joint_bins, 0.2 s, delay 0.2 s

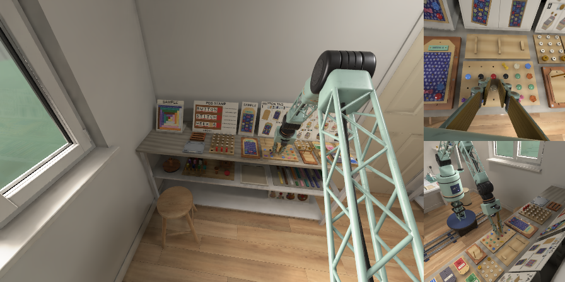R joints 7 59 82 -2 16 3, 1064 -135 49, 39 -6 -92, -15 -99 0, 25. Torso joints 176. Base. Camera 67 222 821, 80 11 -59, 14 -99 0

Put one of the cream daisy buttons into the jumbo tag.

128 128 128 128 128 128 36 128 128 128 128
